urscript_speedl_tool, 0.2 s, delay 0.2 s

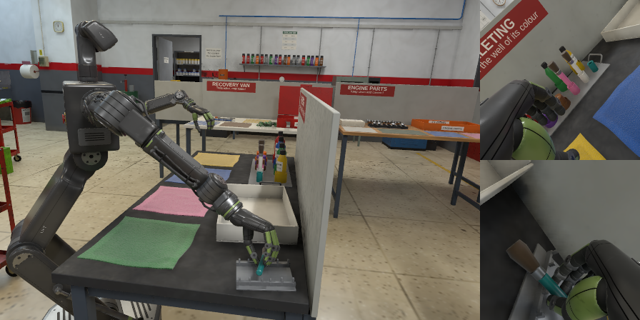R 73 450 725, 16 92 -36, 98 -18 -3, 9, tips 15 34 125, 22 59 126, 3 58 126, -13 54 122, -28 54 110. L -178 281 1681, 27 95 -15, -83 31 47, 48, tips 15 -15 125, 21 -79 125, 4 -78 125, -12 -79 121, -28 -81 109. Base. Camera 481, 1 25 97, 100 -4 0

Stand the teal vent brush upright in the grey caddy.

speedl(in_tool([0.000, 0.000, 0.000, 0.00, 0.00, 0.00]), a=5) # right
rq_move(255) # right
set_thumb([0.000, 0.000, 0.000]) # right
set_index([0.000, 0.000, 0.000]) # right
set_middle([0.000, 0.000, 0.000]) # right
set_ring([0.000, 0.000, 0.000]) # right
set_little([0.000, 0.000, 0.000]) # right
speedl(in_tool([0.000, 0.000, 0.000, 0.00, 0.00, 0.00]), a=5) # left
rq_move(128) # left
set_thumb([0.000, 0.000, 0.000]) # left
set_index([0.000, 0.000, 0.000]) # left
set_middle([0.000, 0.000, 0.000]) # left
set_ring([0.000, 0.000, 0.000]) # left
set_little([0.000, 0.000, 0.000]) # left
set_base([0.000, 0.000, 0.00])
